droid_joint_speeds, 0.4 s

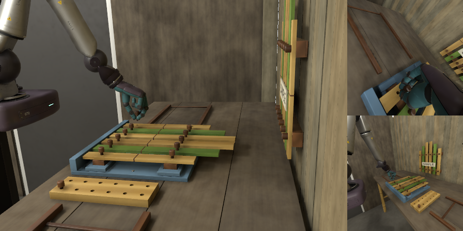R joints -19 25 6 131 1 -14 -5, 423 189 76, 2 0 -100, 88 47 2, 0, tips 15 40 123, 23 55 124, 6 53 124, -10 43 56, -22 42 51. Torso joints 650. Base. Camera 837 -834 362, -25 93 -26, 97 25 -5

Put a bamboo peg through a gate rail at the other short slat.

[-0.06, 0.09, -0.04, 0.06, 0.04, -0.24, -0.03, 1.00, 0.000, 0.000, 0.000, 0.000, 0.000, 0.000, 0.000, 0.000, 0.000, 0.000, 0.000, 0.000, 0.000, 0.000, 0.000, 0.000, 0.000, 0.000, 0.000]
